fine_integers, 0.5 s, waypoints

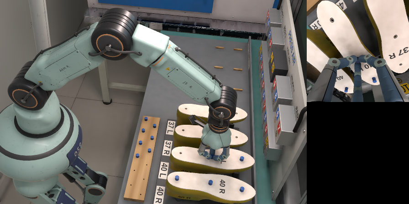R 560 -36 164, 1 0 -100, 86 50 0, 7, tips 0 -11 145, 9 5 146, -11 6 145. Base. Camera 473 -718 1137, -11 67 -74, 99 16 0
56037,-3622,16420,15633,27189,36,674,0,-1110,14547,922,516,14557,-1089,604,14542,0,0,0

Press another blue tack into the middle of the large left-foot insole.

56047,-3618,16384,15711,27181,43,1458,0,-1492,14562,1189,692,14595,-1405,786,14576,2,-24,0
